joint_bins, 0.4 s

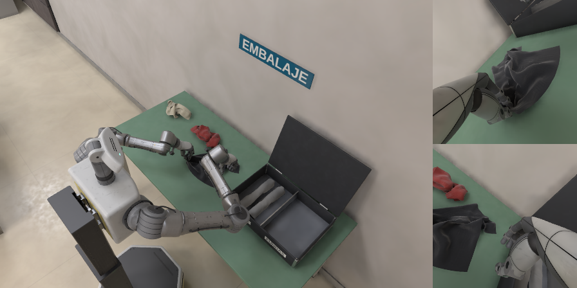R joints 56 37 -60 107 39 -88 73, 660 -85 174, -13 0 -99, 99 0 -13, 42, tips 14 21 134, 25 79 135, 7 80 135, -11 80 131. L joints 30 49 -53 107 31 -53 37, 623 213 39, 1 0 -100, -90 43 -1, 0, tips 17 -42 135, 26 -56 136, 7 -57 135, -11 -52 132. Torso joints 794. Base. Camera -154 -811 1603, 47 47 -75, 72 -69 2

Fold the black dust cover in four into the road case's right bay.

128 128 128 128 128 127 129 103 128 128 128 128 128 128 128 128 128 128 128 128 127 129 128 129 128 128 128 0 128 127 128 128 128 128 128 128 128 128 128 128 128 128 128 128
